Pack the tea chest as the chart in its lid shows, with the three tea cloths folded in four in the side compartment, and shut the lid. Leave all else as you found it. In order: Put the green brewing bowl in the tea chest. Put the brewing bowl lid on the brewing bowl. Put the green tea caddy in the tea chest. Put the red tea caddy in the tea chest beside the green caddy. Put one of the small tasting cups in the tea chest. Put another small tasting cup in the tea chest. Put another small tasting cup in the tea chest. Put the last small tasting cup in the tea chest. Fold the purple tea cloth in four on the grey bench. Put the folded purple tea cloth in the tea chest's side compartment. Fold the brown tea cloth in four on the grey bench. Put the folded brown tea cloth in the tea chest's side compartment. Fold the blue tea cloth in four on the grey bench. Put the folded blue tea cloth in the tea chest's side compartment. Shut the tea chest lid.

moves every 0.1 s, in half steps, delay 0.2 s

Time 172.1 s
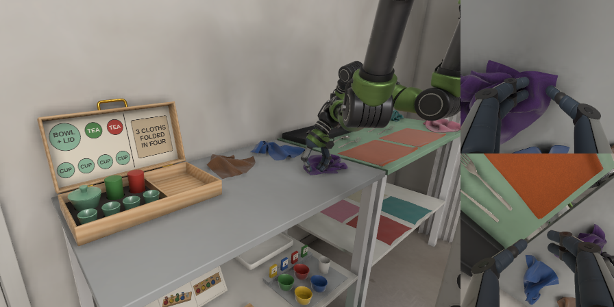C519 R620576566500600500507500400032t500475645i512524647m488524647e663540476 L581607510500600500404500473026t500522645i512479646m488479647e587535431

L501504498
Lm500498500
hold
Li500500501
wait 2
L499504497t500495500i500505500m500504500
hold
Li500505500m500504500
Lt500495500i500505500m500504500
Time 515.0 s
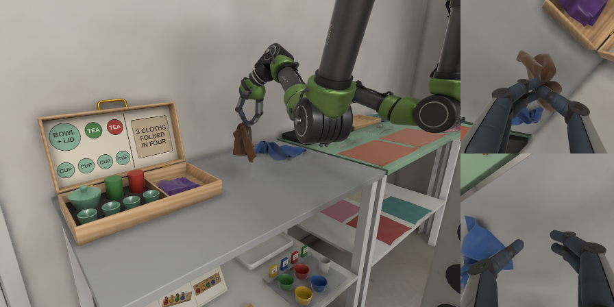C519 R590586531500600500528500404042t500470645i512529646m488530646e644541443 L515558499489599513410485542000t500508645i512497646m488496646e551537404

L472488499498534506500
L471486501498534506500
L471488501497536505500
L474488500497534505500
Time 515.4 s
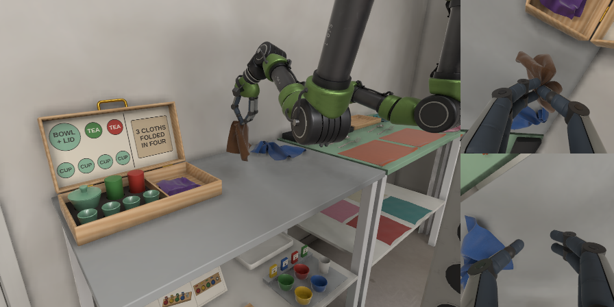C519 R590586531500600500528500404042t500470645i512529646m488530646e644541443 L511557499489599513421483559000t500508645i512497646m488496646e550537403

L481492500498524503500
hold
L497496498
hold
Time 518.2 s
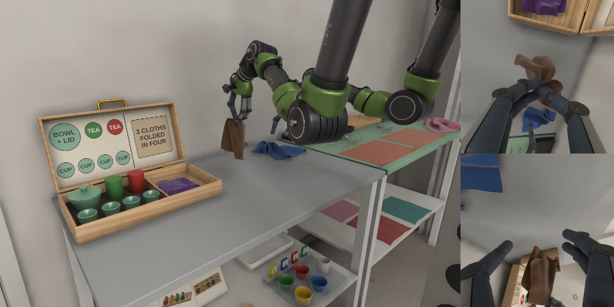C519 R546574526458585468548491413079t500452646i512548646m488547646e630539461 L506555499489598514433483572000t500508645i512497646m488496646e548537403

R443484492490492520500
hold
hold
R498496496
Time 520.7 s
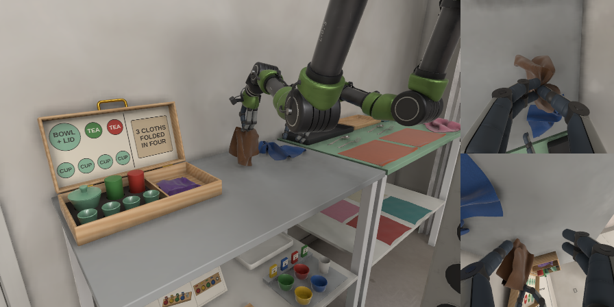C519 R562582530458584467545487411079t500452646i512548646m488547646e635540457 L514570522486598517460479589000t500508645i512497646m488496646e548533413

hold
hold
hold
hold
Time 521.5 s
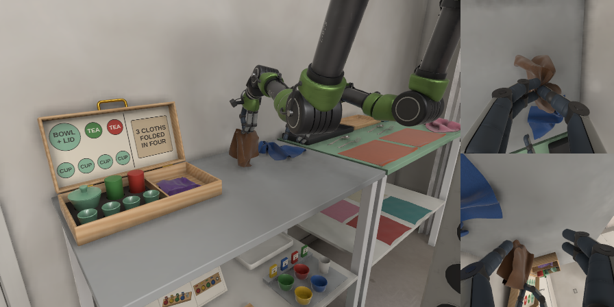C519 R562583530458585467545487411079t500452646i512548646m488547646e636540457 L514571521486597518460478589000t500508645i512497646m488496646e548534412

hold
hold
hold
hold
hold
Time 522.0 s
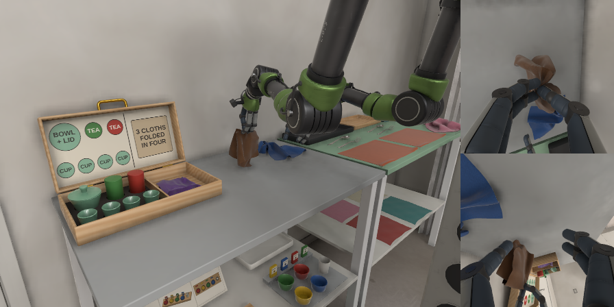C519 R562583530458585467545487411079t500452646i512548646m488547646e636540457 L514571521486597518460478589000t500508645i512497646m488496646e548534412

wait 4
L504512486501502503500
L507524474504504505500
L512534463506504506500
L514536456507504507500
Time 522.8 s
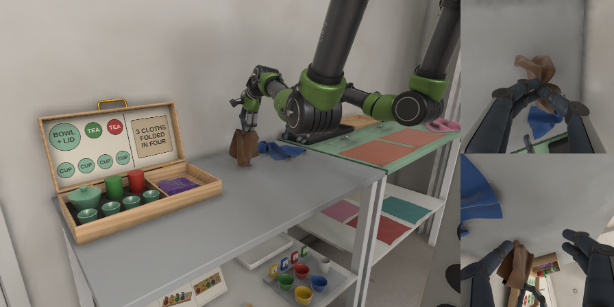C519 R562583530458585467545487411079t500452646i512548646m488547646e636540457 L514572521486597518460478589000t500508645i512497646m488496646e548534412

L514536456507504507500
L515538458507504507500
L515536458510502506500
L516536456510500506500
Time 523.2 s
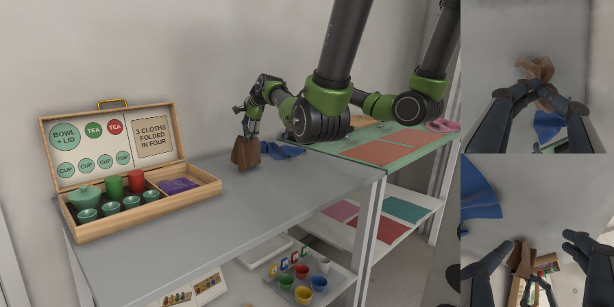C519 R562583530458585467545487411079t500452646i512548646m488547646e636540457 L516577515483596521463474589000t500508645i512497646m488496646e550537403

L516536456510500506500
L517536454509500508500
L517536454507500507500
L519534455507500507500
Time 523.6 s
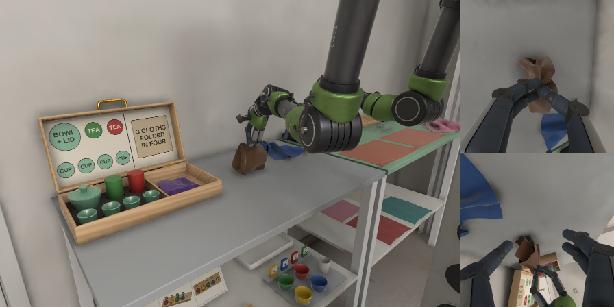C519 R562583530458585467545487411079t500452646i512548646m488547646e636540457 L519584508479594527465467588000t500508645i512497646m488496646e553540391

L519532455508498505500
L521532456511496505500
L520534454511494505500
L522534455509492504500
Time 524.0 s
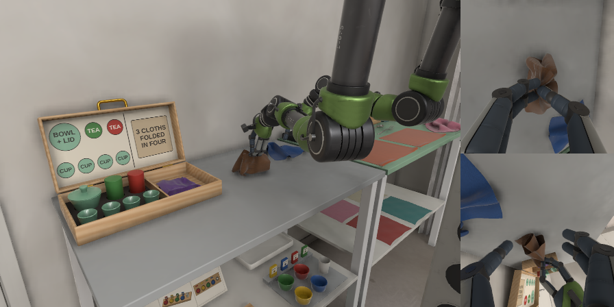C519 R562583530458585467545487411079t500452646i512548646m488547646e636540457 L522590501475592531466462586000t500508645i512497646m488496646e555541382

L522532455509492504500
L524530456511492502500
L525530454512490500500
L525528454510488499500
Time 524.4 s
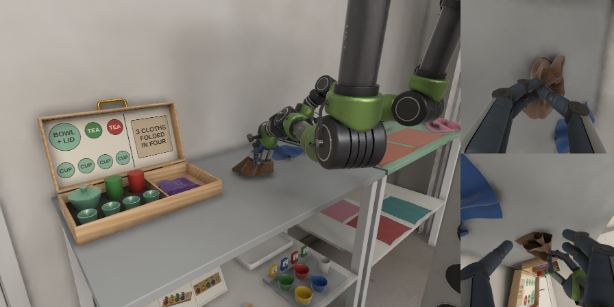C519 R562583530458585467545487411079t500452646i512548646m488547646e636540457 L524594495472590534463457583000t500508645i512497646m488496646e556541376

L525528454508486498500
L524524456508486498500
L518516469507490497500
hold
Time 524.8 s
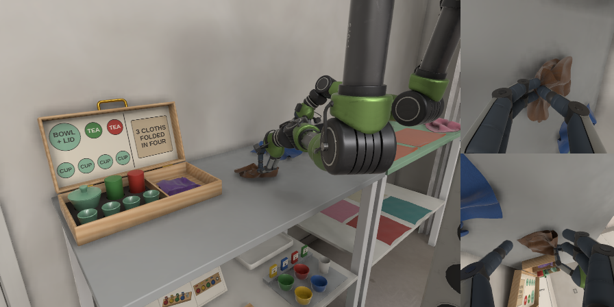C519 R562583530458585467545487411079t500452646i512548646m488547646e635540457 L529600487470587538458452577000t500508645i512497646m488496646e556541368

L504502493
hold
hold
hold
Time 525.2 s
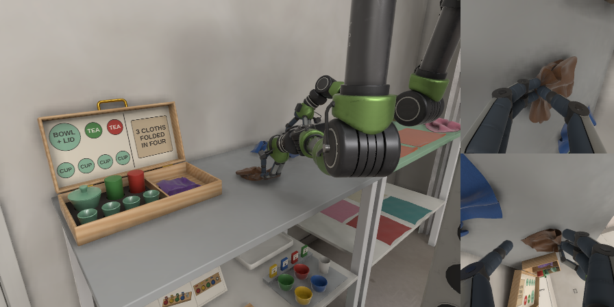C519 R562583530458585467545487411079t500452646i512548646m488547646e635540457 L530601485469587539454451574000t500508645i512497646m488496646e556540366

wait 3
R493504488504498498500t500508500i500491500m500491500 L497490505499502497500
R484510480508496495500t500512500i500488500m500487500 L492480512499504494500
R478514472512494493500t500512500i500488500 L488472516498504492500
R474514469512492493500t500503500i500498500m500498500 L486468517498506489500
R474514469512492493500t500510498i500492499m500492499 L486466517498506489500
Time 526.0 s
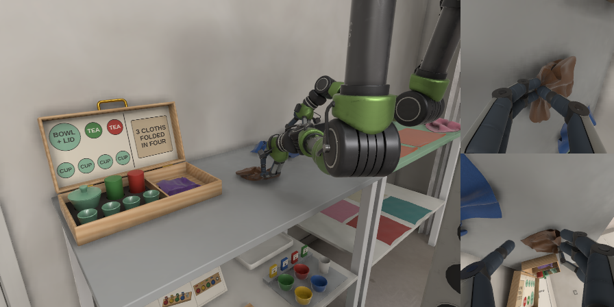C519 R561583529459585468545488412067t500457646i512542646m488541646e636540457 L530600485470587538454452575000t500508645i512497646m488496646e556540366

R475514472512492493500t500502500i500499500m500499500 L486464517497506491500
R477514473510492495500t500510498i500492499m500492499 L488464519495506490500
R477514476509492497500t500499501i500499501m500500501 L489464517495506490500
R477512476508492495500 L488462519495506490500
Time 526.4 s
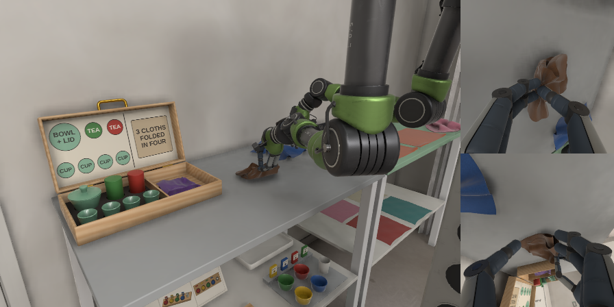C519 R557586524464589472549492413050t500467645i512534646m488533646e636540454 L528595488477590538454456577000t500508645i512497646m488496646e557541368

R477512476508492495500 L488462516495504490500
R477512476509492497500 L488462516493504488500
R479512477509492497500 L489464514492504490500
R485508483507494497500 L492472512495504492500
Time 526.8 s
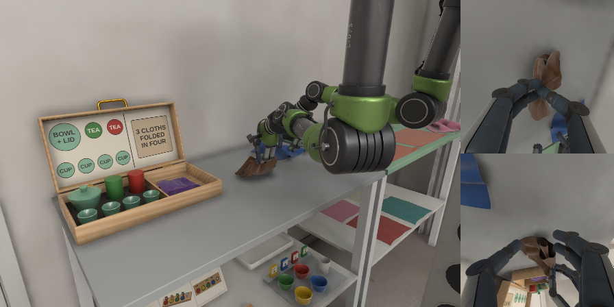C519 R553589520468591475553495415050t500466646i512533647m488533647e636540453 L526589492484592535454462580000t500508645i512497646m488496646e556541373

hold
hold
R499498497
hold
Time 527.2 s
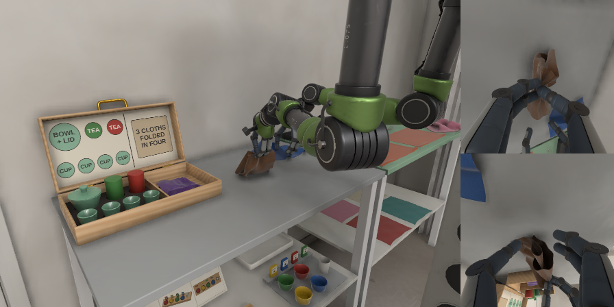C519 R551590518471593477555497417050t500466646i512533647m488533647e635540453 L524585493489594533454466582000t500508645i512497646m488496646e556541376

hold
hold
hold
hold
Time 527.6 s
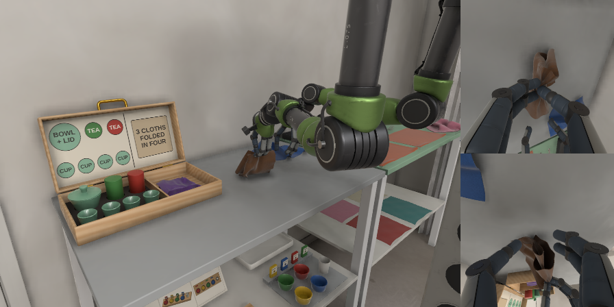C519 R551590518471593477555497417050t500466646i512533647m488533647e635540453 L524585494489594533454466582000t500508645i512497646m488496646e556541376

R492506495t500505500i500495500m500495500
R485512490500498500500
R477518488t500505500i500494500m500495500
R474518485502496501500t500505500i500495500m500495500
R473516483t500506499i500495499m500495499
R472512480t500502500i500498500m500497500
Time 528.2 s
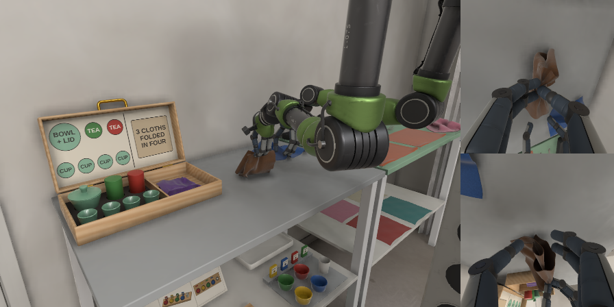C519 R549592517471593477556497417042t500470646i512529647m488529647e635540453 L524585494489594533454466582000t500508645i512497646m488496646e556541376

R471508479502498501500
R471506479
R472502477
R474500478499498502500
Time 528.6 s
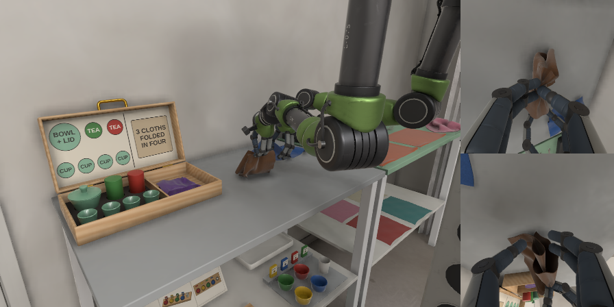C519 R544594515471593477557498418034t500474645i512525647m488525647e633540454 L524585494489594533454466582000t500508645i512497646m488496646e556541376

R482498484
hold
R496498495500498500500
hold
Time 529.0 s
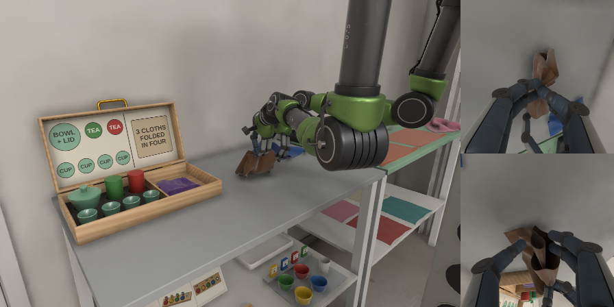C519 R540595512471593477558498419035t500474646i512526647m488525647e632540454 L524585494489594533454466582000t500508645i512497646m488496646e556541376

hold
R501498498
hold
hold
R503498499
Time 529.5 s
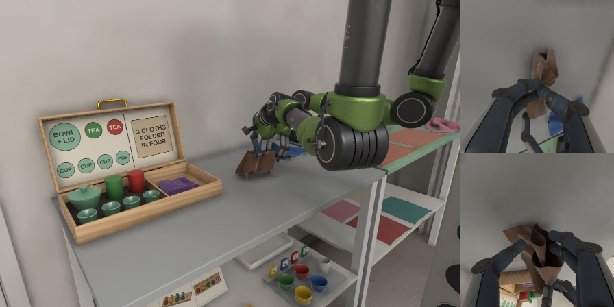C519 R539595511471593476559498419035t500474646i512526647m488525647e632540454 L524585494489594533454466582000t500508645i512497646m488496646e556541376

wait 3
R501500498t500505500i500495500m500495500
R500502496502502501500
Rt500506500i500494500m500495500
Rt500506500i500494500m500494500
Rt500505500i500494500m500495500
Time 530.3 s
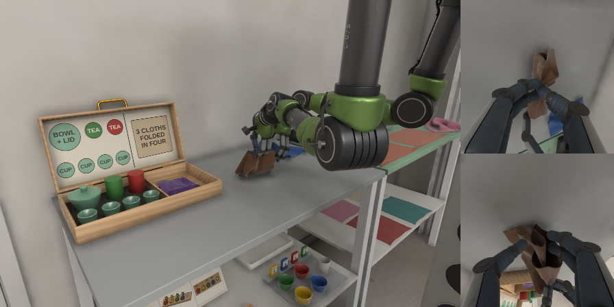C519 R539595511471593476559498419029t500477646i512523647m488522647e632540454 L524585494489594533454466582000t500508645i512497646m488496646e556541376

Rt500506500i500494500m500494500
Rt500506500i500494500m500494500
Rt500506500i500494500m500494500
Rt500506500i500494500m500494500
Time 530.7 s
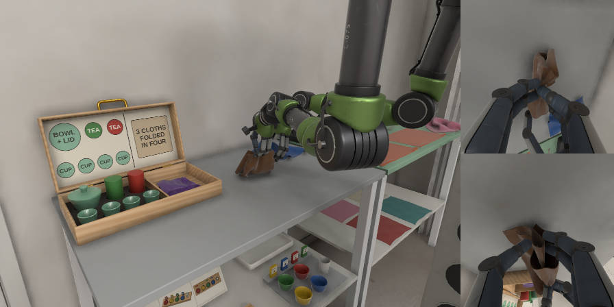C519 R539595511470593477558498419016t500483646i512516647m488517647e632540454 L524585494489594533454466582000t500508645i512497646m488496646e556541376

Rt500506500i500494500m500494500
Rt500506500i500494500m500494500
Rt500506500i500494500m500494500
Rt500506499i500494499m500494499
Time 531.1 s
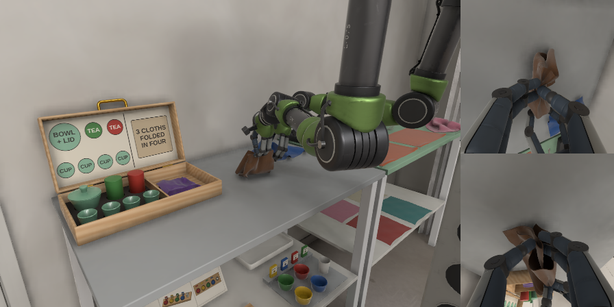C519 R539595511470593477558498419001t500491646i512509647m488509647e632540454 L524585494489594533454466582000t500508645i512497646m488496646e556541376

Rt500503499i500492499m500492499
Rt500507496i500494497m500494497
Rt500517492i500487494m500487494
Rt500526486i500481490m500481490
Rt500528484i500479489m500479489
hold
Rt500526485
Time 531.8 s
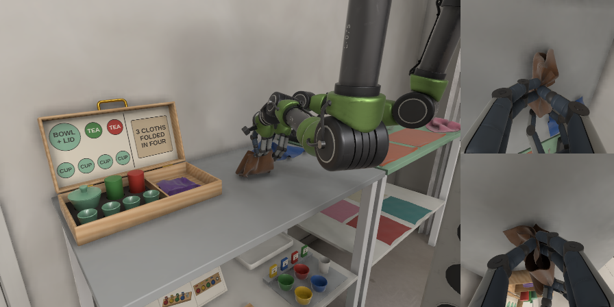C519 R539595511470593477558498419000t500492646i512506648m488507648e632540454 L524585494489594533454466582000t500508645i512497646m488496646e556541376

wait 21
R498480503509500501500 L492486505496498495500
R493458507517502504500 L484474511494494491500
R489442510525504506500 L476462515493492486500
R487436509527504506500 L476460515493492486500
R486436507527504506500 L474458514491492485500
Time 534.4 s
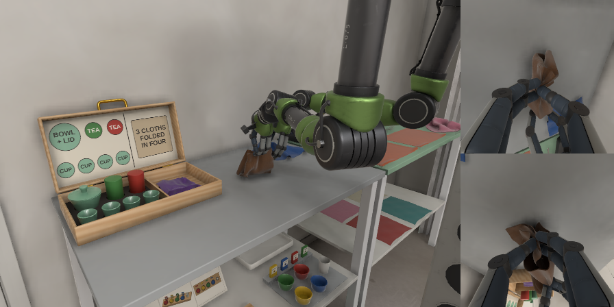C519 R538591512469594482558503418000t500493646i512506647m488506647e633540452 L523583495491595531451469582000t500508645i512497646m488496646e555541380

R485434509524504503500 L476456515493492486500
R483434508516502501500 L474454514493492488500
R482434510509502497500 L474450514494492491500
R480434509503500495500 L474448514493492493500
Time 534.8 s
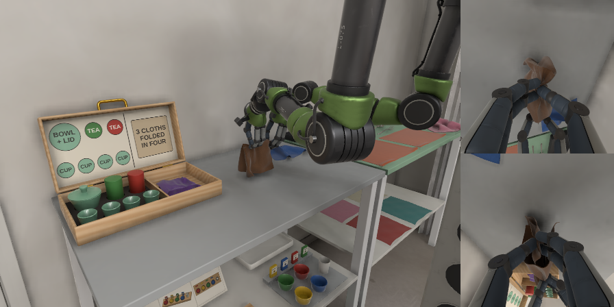C519 R536583514467594495556515418000t500493646i512506648m488506647e634540451 L519578497497596527446476581000t500508645i512497646m488496646e553541385

R480434509500500493500 L475446513494492494500
R480434509498500492500 L475446513494492494500
R480434509499500490500 L476446511494490494500
R480434509499500490500 L475446513494490494500
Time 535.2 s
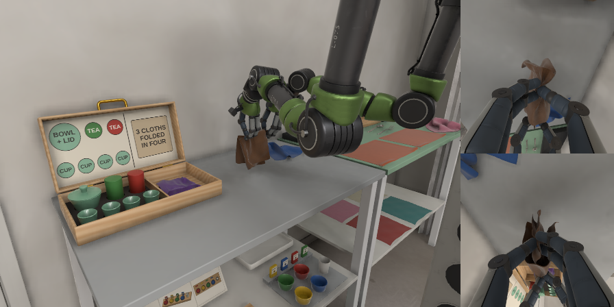C519 R533572515469595499556517419000t500493646i512506648m488506647e630540453 L515570500501597524442481579000t500508645i512497646m488497646e551539392

R481438507499500490500 L476448511496492495500
R488454504 L483462508
R494472501
hold
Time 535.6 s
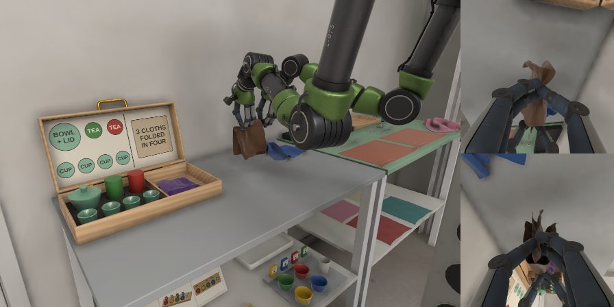C519 R530562517474597498556514419000t500493646i512506648m488506647e623538458 L511561502503598521437485576000t500508645i512497646m488497646e548538399

hold
hold
hold
hold
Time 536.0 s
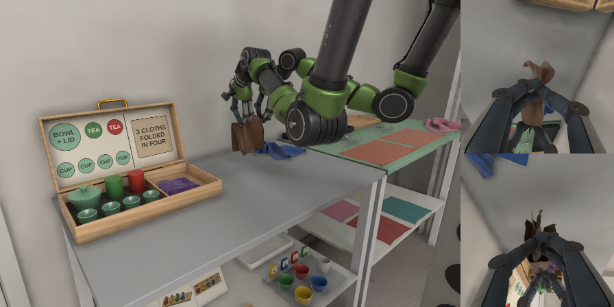C519 R529559517476597498557513419000t500493646i512506648m488506647e620537459 L510559502503598520436486576000t500508645i512497646m488497646e547537401

hold
hold
hold
hold
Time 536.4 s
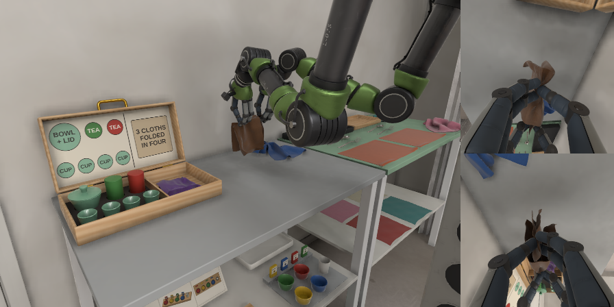C519 R529559517476597498557513419000t500493646i512506648m488506647e620537459 L510559502503598520436486576000t500508645i512497646m488497646e547537401

hold
hold
hold
hold
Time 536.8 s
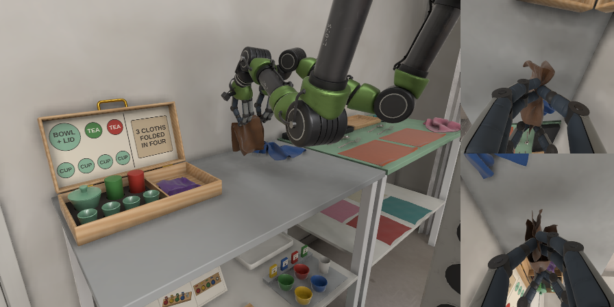C519 R529559517476597498557513419000t500493646i512506648m488506647e620537459 L510559502503598520436486576000t500508645i512497646m488497646e547537401

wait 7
B500502500
B500511500
B500525500
B500538501
B499548501
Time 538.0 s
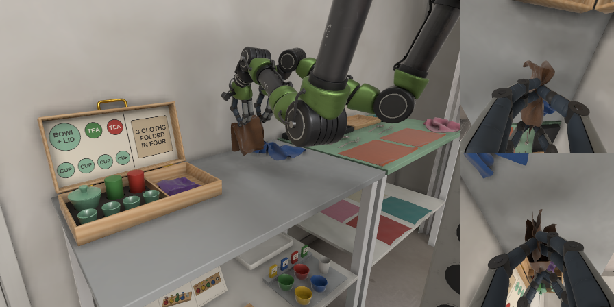C519 R528559516475597498557513419000t500493646i512506648m488506647e617537456 L509559501503598520436486576000t500508645i512497646m488497646e543537398

B499555501
B499559501
B500558502
B500554502
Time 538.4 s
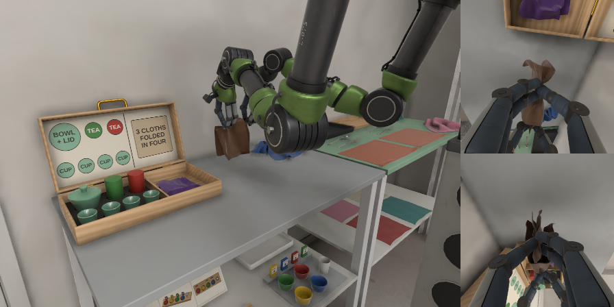C519 R509559501476597498557513419000t500493646i512506648m488506647e599537442 L491559486503598521436486576000t500508645i512497646m488497646e526537384

B499546501
B499536500
B500523501
hold
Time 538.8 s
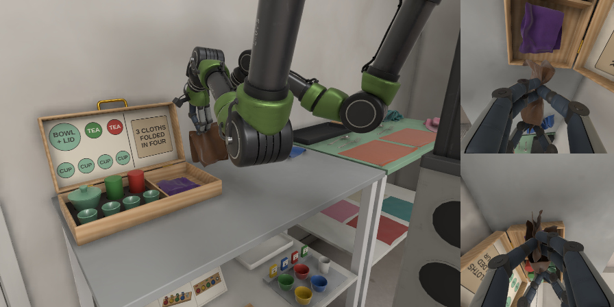C519 R493559488476597498557513419000t500493646i512506648m488506647e586537432 L474559473503598521436486575000t500508645i512497646m488497646e513537373

hold
hold
hold
hold
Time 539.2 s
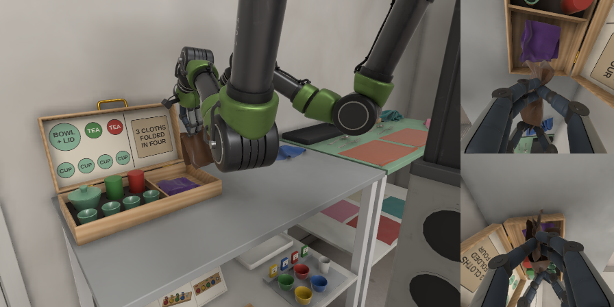C519 R489559485476597498557513419000t500493646i512506648m488506647e581537428 L470559470503598520436486575000t500508645i512497646m488497646e508537369

hold
hold
hold
hold
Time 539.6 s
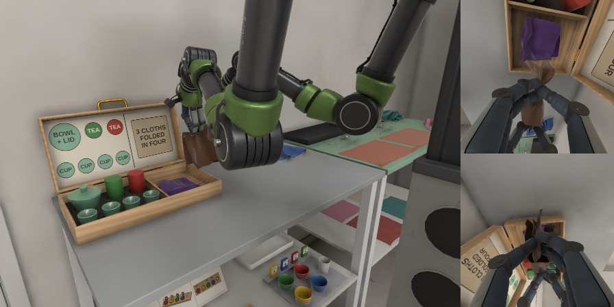C519 R490559485475597498557513419000t500493646i512506648m488506647e581537428 L471559470503598520436486575000t500508645i512497646m488497646e508537369

hold
R503498499
hold
hold
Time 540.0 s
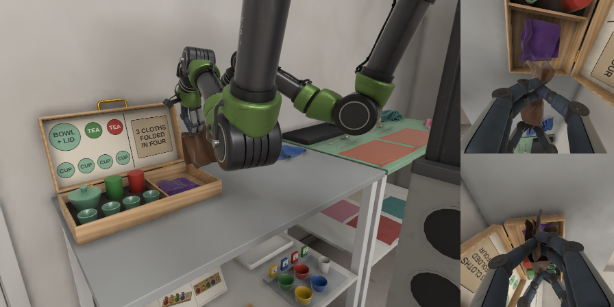C519 R489559485476597498557513419000t500493646i512506648m488506647e581537428 L471559470503598520436486575000t500508645i512497646m488497646e508537369

hold
hold
hold
hold
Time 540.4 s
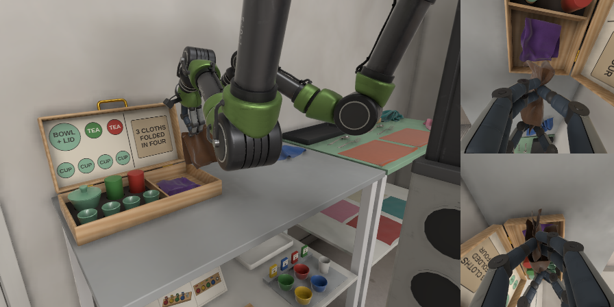C519 R489559485476597498557513419000t500493646i512506648m488506647e581537428 L470559470503598520436486575000t500508645i512497646m488497646e508537369

hold
hold
hold
hold
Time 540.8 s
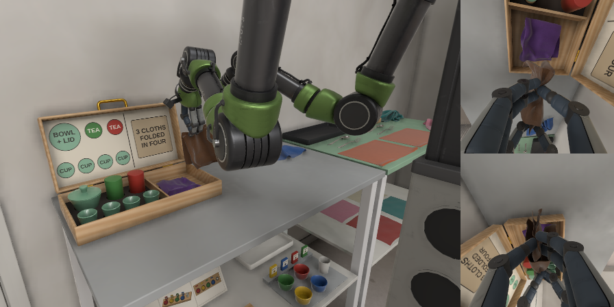C519 R489559485476597498557513419000t500493646i512506648m488506647e581537428 L471559470503598520436486575000t500508645i512497646m488497646e508537369

hold
hold
hold
hold
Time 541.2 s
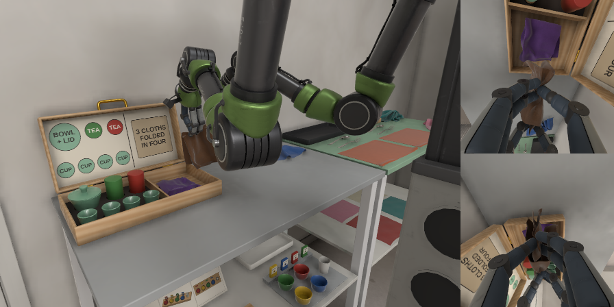C519 R489559485476597498557513419000t500493646i512506648m488506647e581537428 L471559470503598520436486575000t500508645i512497646m488497646e508537369

hold
hold
hold
hold
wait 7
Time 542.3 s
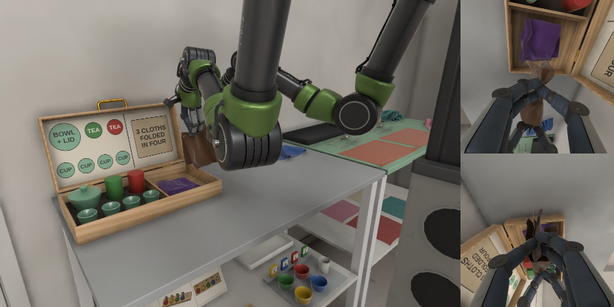C519 R489559485476597498557513419000t500493646i512506648m488506647e581537428 L471559470503598520436486575000t500508645i512497646m488497646e508537369

hold
hold
hold
hold
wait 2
